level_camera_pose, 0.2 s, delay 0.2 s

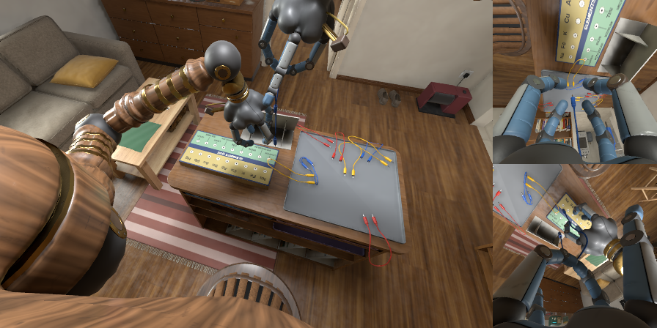R 85 308 491, -25 97 8, -92 -26 29, 0, tips 0 -7 164, 124 0 174, 0 8 164, -129 0 171. L 39 525 467, 32 94 8, -61 14 78, 50, tips 0 35 179, 35 0 179, 0 -35 179, -35 0 179. Base. Camera 811, 0 83 55, 100 0 0
R521577373475597508408474529000t500500500i500500500m500500500r500500500 L510631367532594508439514578050t500500500i500500500m500500500r500500500 B500500500

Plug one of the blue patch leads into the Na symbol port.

Rt500507494i505500497m500489492 L510631367532595508439514578050
